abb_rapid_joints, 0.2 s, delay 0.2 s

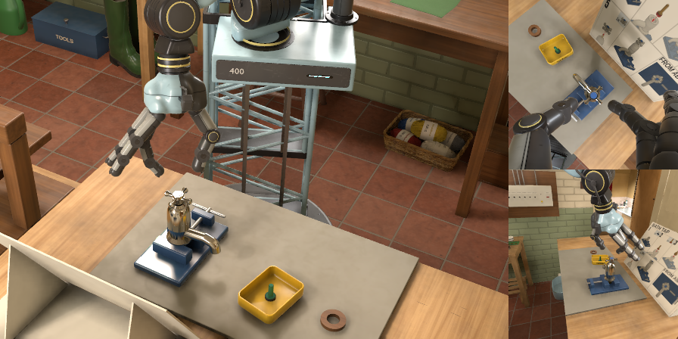R joints -37 27 -66 116 53 46 12, 677 -132 226, 35 6 -94, 31 -95 5, 52, tips 0 -39 176, 30 119 162, 0 37 178, -30 120 161. Torso joints 523. Base. Camera 1825 45 1144, -78 -2 -63, -6 100 4
MoveAbsJ [-37.3,26.7,-66.2,116.3,53.3,46.1,12.2], vmax, fine, tool0;
g_MoveTo 52.1;
Set_thumb [0.0,-38.7,175.9];
Set_index [30.3,119.1,161.5];
Set_middle [0.0,36.7,178.2];
Set_ring [-30.3,120.1,161.1];
Set_torso [523.5];
Set_base [0.0,0.0,0.0];

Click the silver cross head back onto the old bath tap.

MoveAbsJ [-42.6,22.2,-71.6,116.1,46.5,48.1,17.1], vmax, fine, tool0;
g_MoveTo 70.1;
Set_thumb [0.0,-48.1,175.7];
Set_index [30.3,124.5,156.8];
Set_middle [0.0,45.1,178.0];
Set_ring [-30.3,124.1,157.7];
Set_base [-0.1,0.0,0.0];
